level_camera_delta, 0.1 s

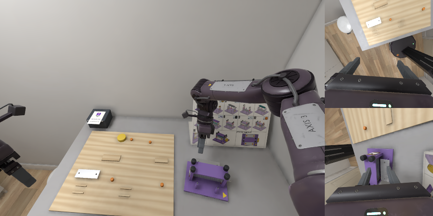R 168 587 418, -10 89 -44, 15 45 88, 45. L -390 383 203, -1 100 0, 89 0 -45, 110. Base. Camera 737, -1 64 77, 100 1 0

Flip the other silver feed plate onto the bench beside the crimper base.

R492499500500500499500 L491503500500500499500 B516540549
